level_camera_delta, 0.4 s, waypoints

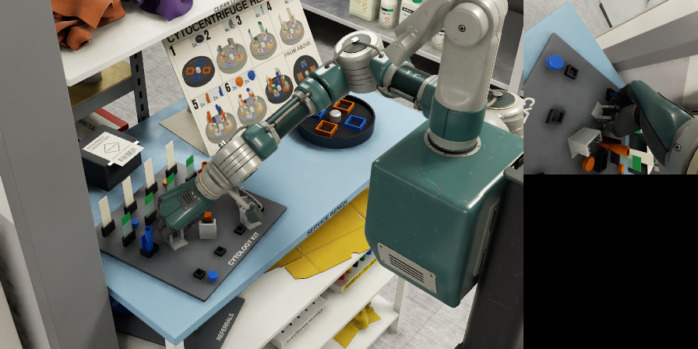R -177 1074 1113, -27 89 37, -80 1 -60, 17, tips 15 25 125, 15 71 126, 6 43 74, -10 41 65, -22 40 59. Base. Camera 1113, 0 64 77, 100 0 0

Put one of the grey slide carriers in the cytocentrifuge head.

R500493500500500500483t501512497i501488497m500500495r500500495l501500497 B500500500
